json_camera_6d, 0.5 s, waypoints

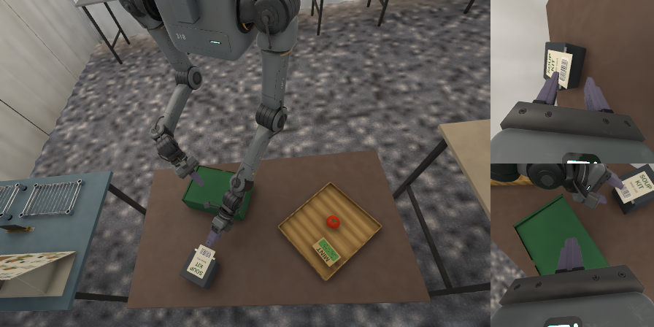R -193 83 1048, 56 72 40, -64 69 -34, 0. L -137 327 1026, -43 87 24, 37 -7 92, 50. Base. Camera 1107, -14 -52 -84
{"right": {"position": [-0.193, 0.083, 1.048], "rotation": [0.524, 0.069, -0.849, -0.643, 0.685, -0.341], "gripper": 0.000}, "left": {"position": [-0.137, 0.327, 1.026], "rotation": [-0.824, -0.482, 0.298, 0.375, -0.069, 0.925], "gripper": 0.050}, "base": [0.000, 0.000, 0.000]}

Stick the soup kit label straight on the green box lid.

{"right": {"position": [-0.193, 0.084, 1.048], "rotation": [0.524, 0.069, -0.849, -0.643, 0.685, -0.341], "gripper": 0.000}, "left": {"position": [-0.152, 0.345, 1.018], "rotation": [-0.824, -0.483, 0.298, 0.375, -0.069, 0.925], "gripper": 0.049}, "base": [0.000, 0.000, 0.000]}
